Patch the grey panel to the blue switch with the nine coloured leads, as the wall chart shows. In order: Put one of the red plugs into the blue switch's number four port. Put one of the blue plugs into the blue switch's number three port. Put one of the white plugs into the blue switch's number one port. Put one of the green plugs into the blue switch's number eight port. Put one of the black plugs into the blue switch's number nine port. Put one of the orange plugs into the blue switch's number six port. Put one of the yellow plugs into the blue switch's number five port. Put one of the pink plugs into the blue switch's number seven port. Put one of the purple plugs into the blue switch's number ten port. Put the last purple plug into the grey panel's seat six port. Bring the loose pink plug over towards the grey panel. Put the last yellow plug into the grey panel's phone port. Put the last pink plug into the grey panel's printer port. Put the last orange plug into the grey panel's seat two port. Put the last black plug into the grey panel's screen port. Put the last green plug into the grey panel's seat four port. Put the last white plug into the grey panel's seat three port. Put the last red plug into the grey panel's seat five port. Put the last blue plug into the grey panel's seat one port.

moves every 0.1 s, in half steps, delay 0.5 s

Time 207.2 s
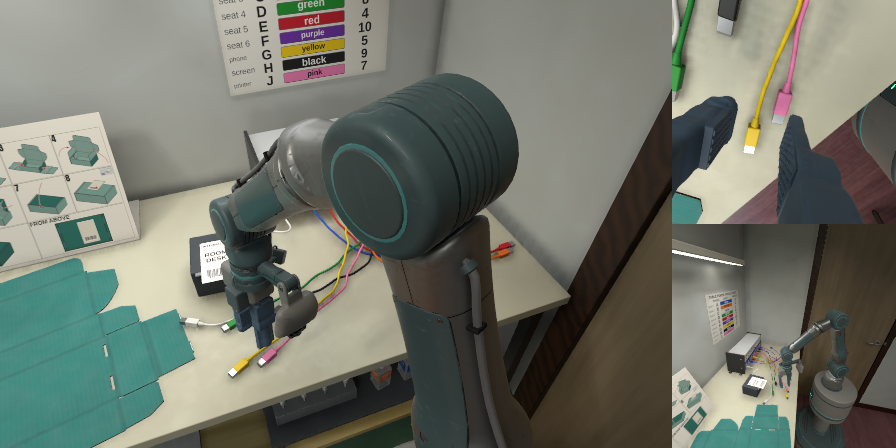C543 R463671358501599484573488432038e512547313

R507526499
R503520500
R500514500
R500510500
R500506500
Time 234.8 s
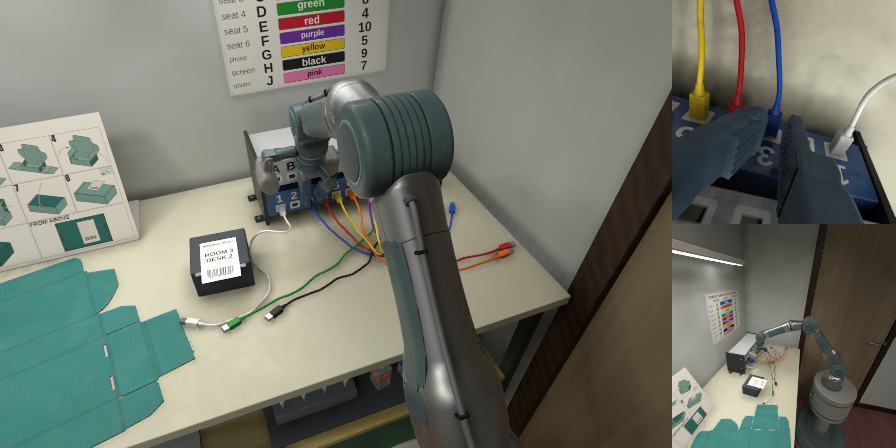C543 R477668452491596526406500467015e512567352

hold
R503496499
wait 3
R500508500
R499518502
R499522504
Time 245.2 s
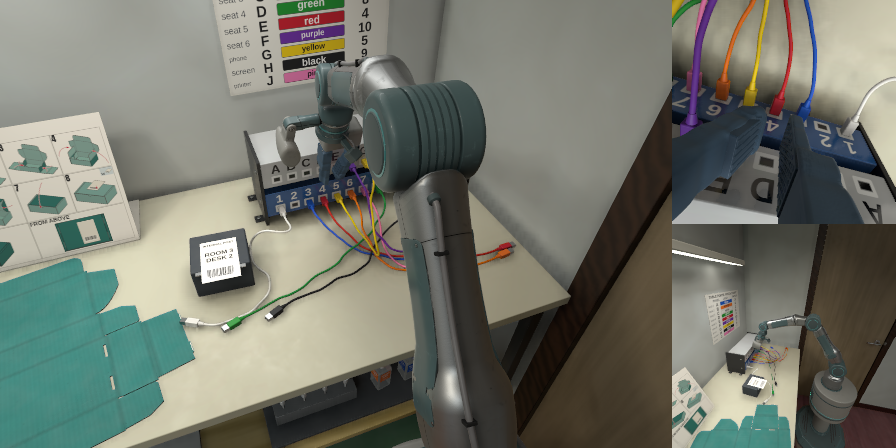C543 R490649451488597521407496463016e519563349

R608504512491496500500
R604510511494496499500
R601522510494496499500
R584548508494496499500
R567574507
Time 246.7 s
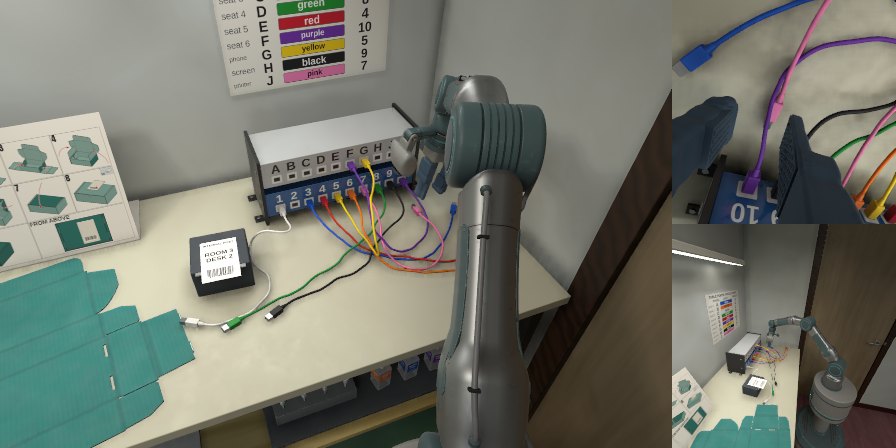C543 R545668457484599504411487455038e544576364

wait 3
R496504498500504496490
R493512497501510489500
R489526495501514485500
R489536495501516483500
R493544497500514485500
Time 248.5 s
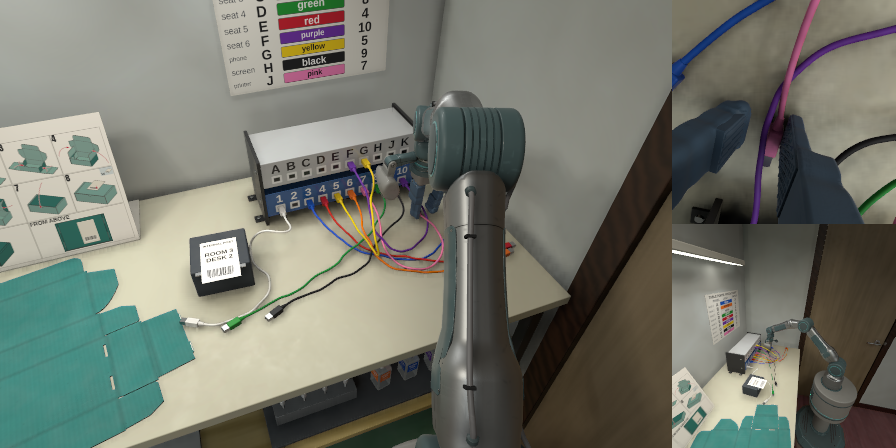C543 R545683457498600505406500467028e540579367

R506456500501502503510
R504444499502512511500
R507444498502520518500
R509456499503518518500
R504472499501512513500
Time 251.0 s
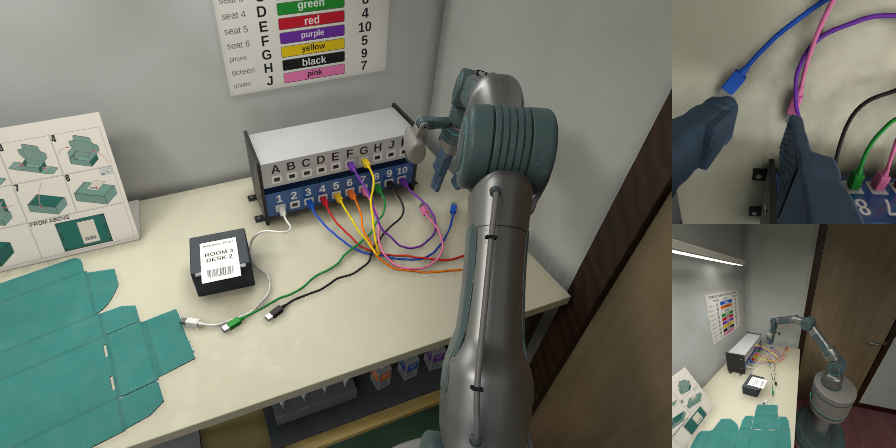C543 R555664460486599508403488480038e548577365

R443524487507504507500
R465526490505502505500
R486522496
R496514497
hold
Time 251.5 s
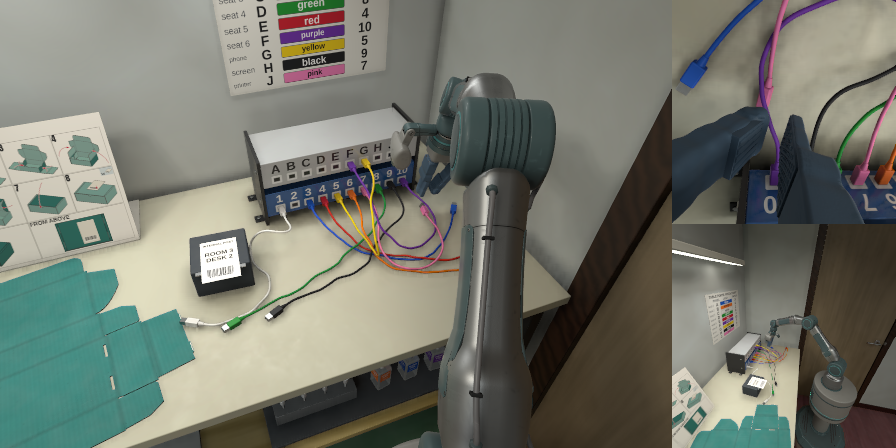C543 R546666459482598512403484482014e545573361

hold
hold
R501510496
R501526494
R501534492
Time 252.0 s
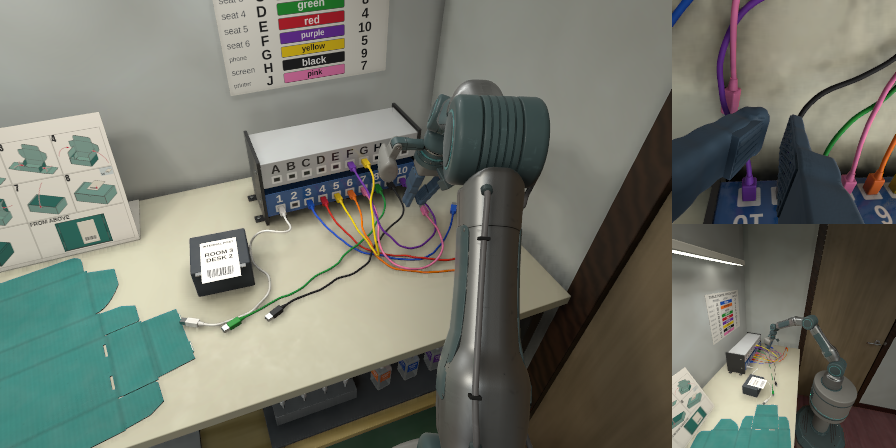C543 R538673457478596516403481482014e542572360

R503532492500502500503
R509522495
R516512498
R522504501
R526500502
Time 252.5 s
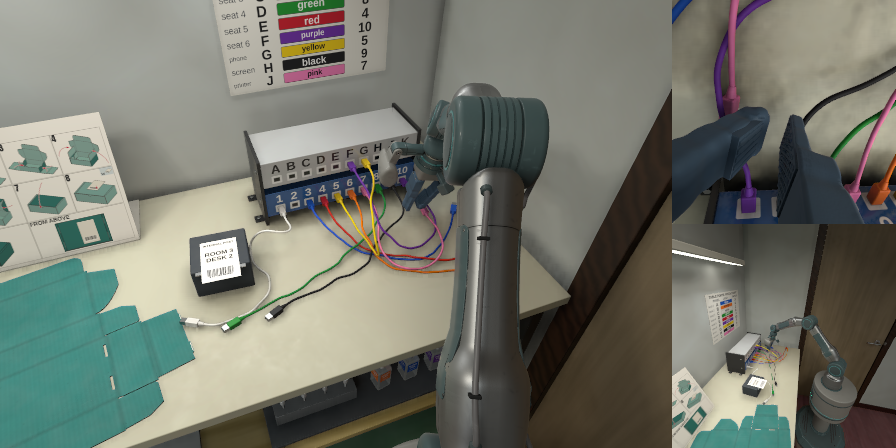C543 R538677457478596516403481482014e542572361

R526498502
R524498501
R522498503
R520498503
R520498501500500500500
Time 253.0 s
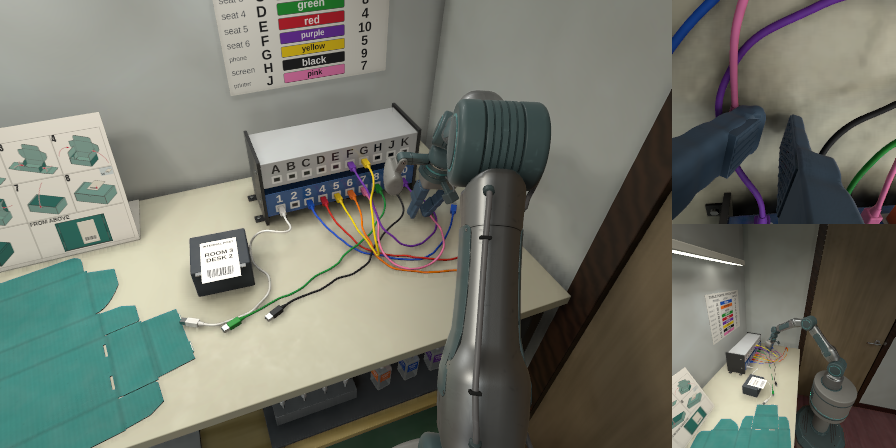C543 R542682456478596516403481483017e544574363

R516496500
R510496499
R502498498
hold
hold
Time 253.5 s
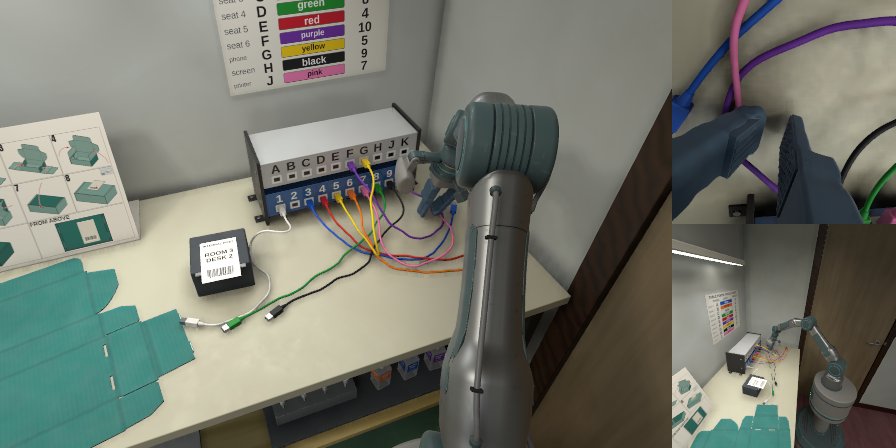C543 R548682458478596516403481483017e547576364

hold
R502500498500494500500
R506502499500488500500
R510500502500482500500
R514500502500480500500
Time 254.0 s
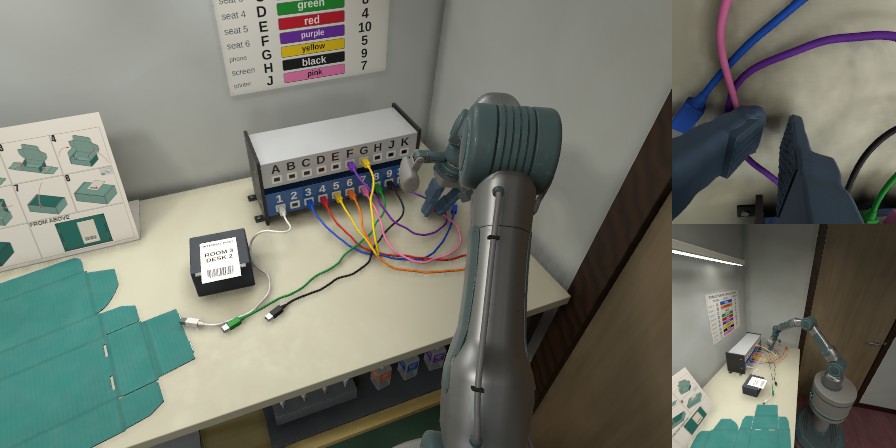C543 R550682458478596516403481483017e549577364

R516500501500478500500
R514500502500478500500
R515500500500478500500
R515500501500480500506
R513500501500484500500
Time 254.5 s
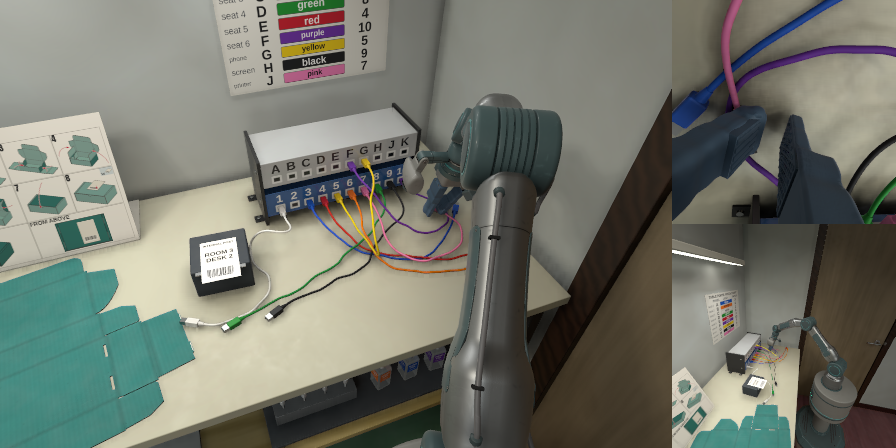C543 R552682458477596513405481474016e550578365

R511500500500486500500
hold
hold
hold
hold
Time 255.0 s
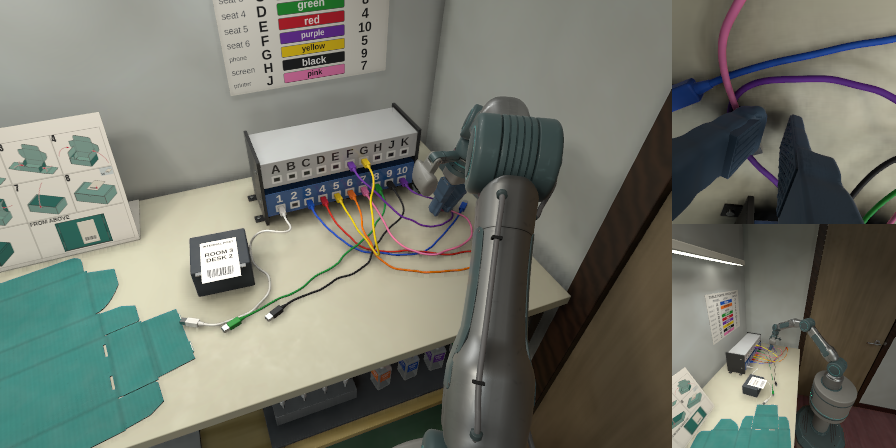C543 R555682459475596509412481456019e552582368

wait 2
R501488498
R501472498501500498518
R501454498499504497500
R498444499498508495500
R501456503496516489500
R501478503493520488500
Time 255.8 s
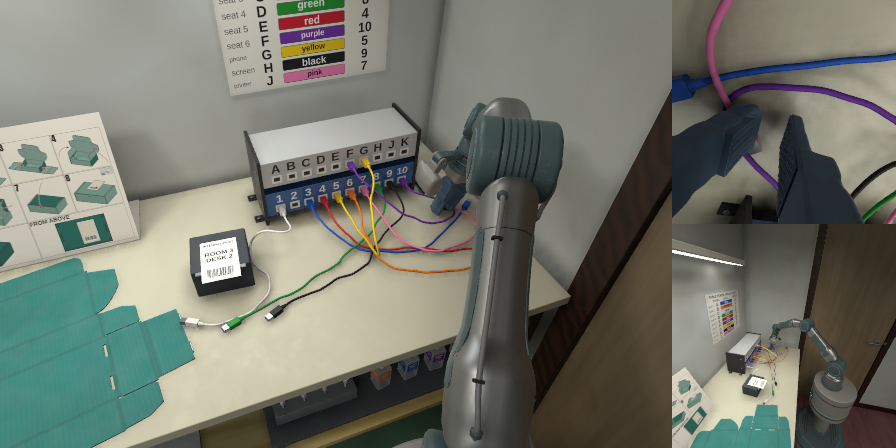C543 R556682459474596507414481452020e553583369

R498492504494516489500
R499496502497512492500
hold
R499496497
hold
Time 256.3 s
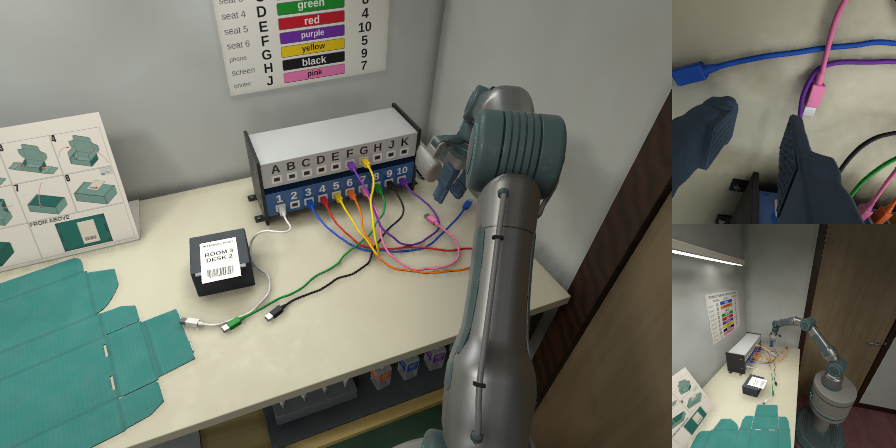C543 R557672460479597508411484458038e551580366

hold
R493500483500494500481
R488506468500486500500
R478512450500476500500
R472518440500472500500
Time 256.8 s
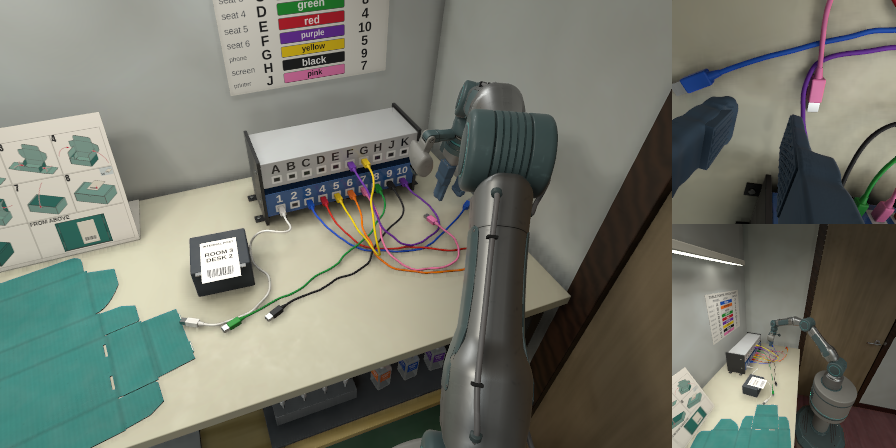C543 R557671460485599506406488467038e549580367

R477530450500478500500
R486540470498486499500
R493540487498494499500
R499532495
R501520498
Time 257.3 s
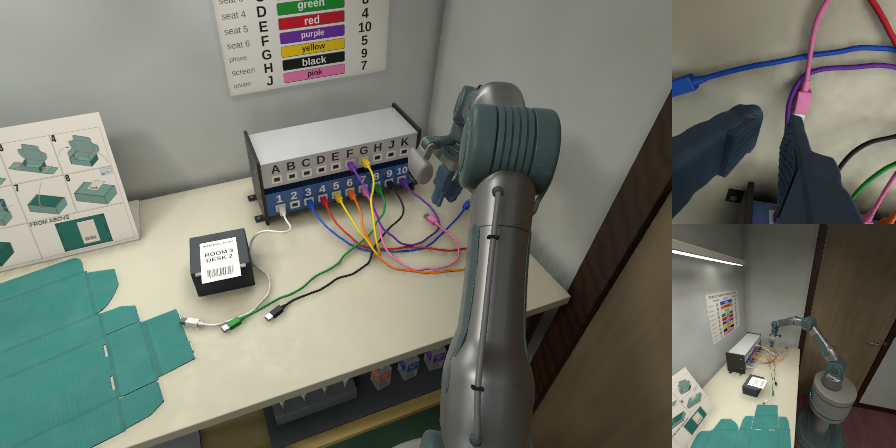C543 R555673455484599505410488458019e548576364

R503514499
hold
hold
R501504498500500500494
hold
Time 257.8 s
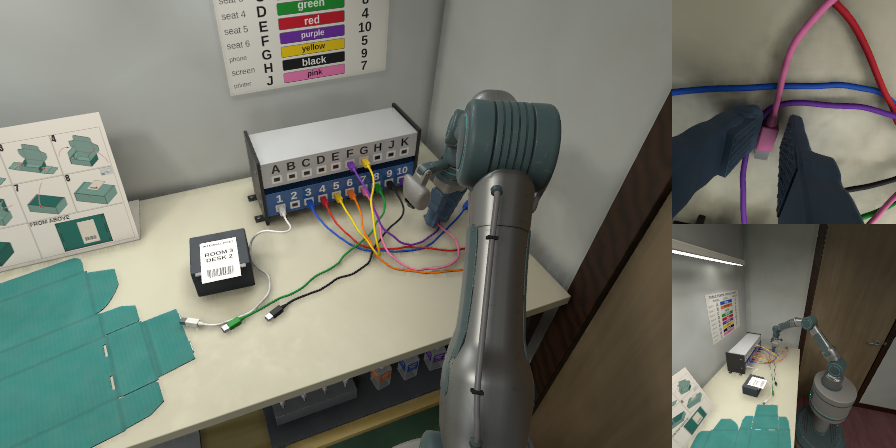C543 R551682448484599502416488448019e547575363

hold
hold
R501504498501500498493
R501504498501500498493
R501504498500500500493
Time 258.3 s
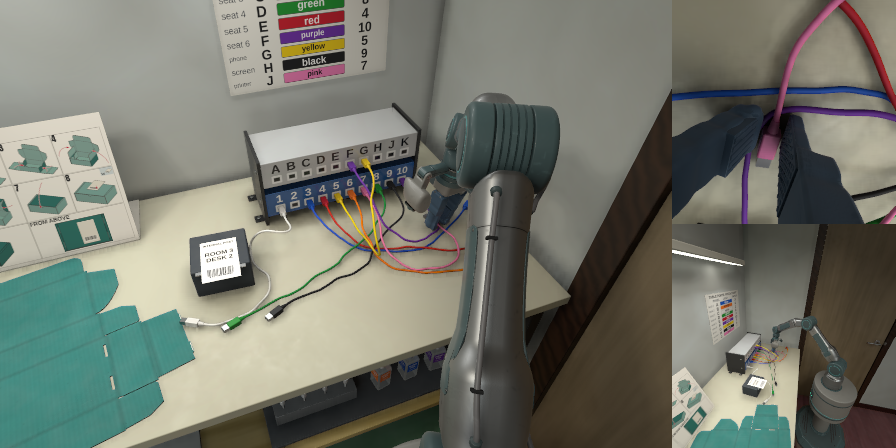C543 R552684448484599502416488448019e548576363

hold
R501494498
R501478498
R499460497
R499452497
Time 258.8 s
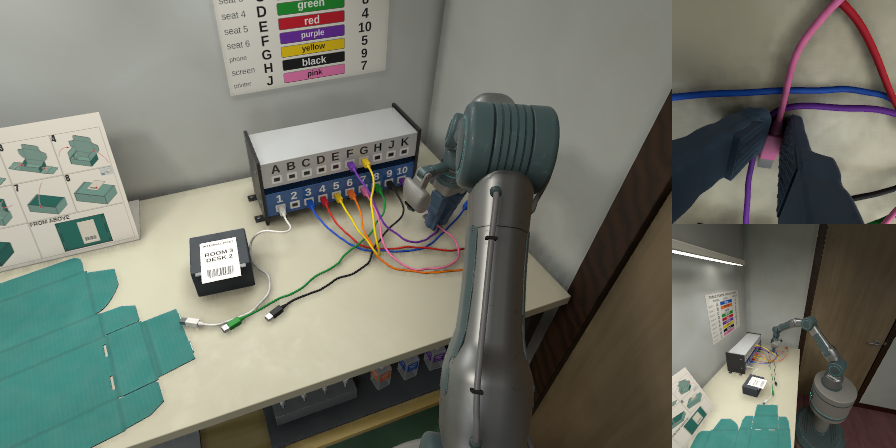C543 R552684448485599502415488448013e547576363

R498464499
R498482499
hold
hold
R494478499502502501500
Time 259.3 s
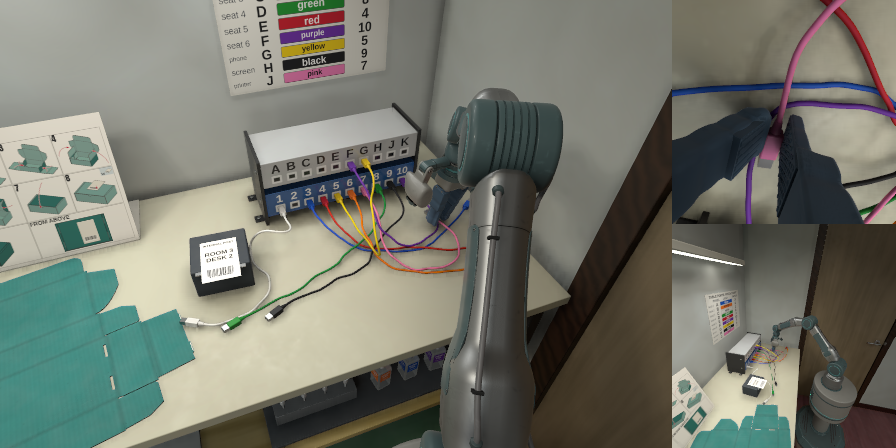C543 R552679448484599502415488448013e547574362

R490454501502504501500
R486424504503506502500
R483402509503510502500
R478390511504512505500
R472390514504512505500
